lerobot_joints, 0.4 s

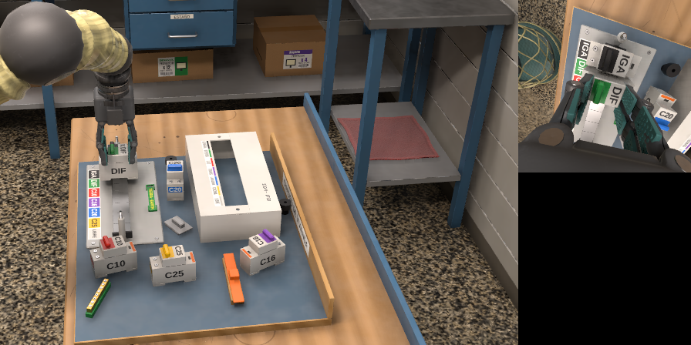R joints 125 22 50 105 -61 -62 -8, 701 -20 111, 0 -1 -100, 95 -30 0, 44. Torso joints 608. Camera 259 -1454 1050, 40 73 -55, 89 -46 4
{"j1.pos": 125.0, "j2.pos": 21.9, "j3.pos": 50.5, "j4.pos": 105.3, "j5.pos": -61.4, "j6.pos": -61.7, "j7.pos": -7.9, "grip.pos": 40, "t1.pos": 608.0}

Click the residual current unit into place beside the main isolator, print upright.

{"j1.pos": 124.2, "j2.pos": 21.1, "j3.pos": 49.9, "j4.pos": 105.2, "j5.pos": -62.0, "j6.pos": -60.4, "j7.pos": -7.4, "grip.pos": 31, "t1.pos": 608.1}
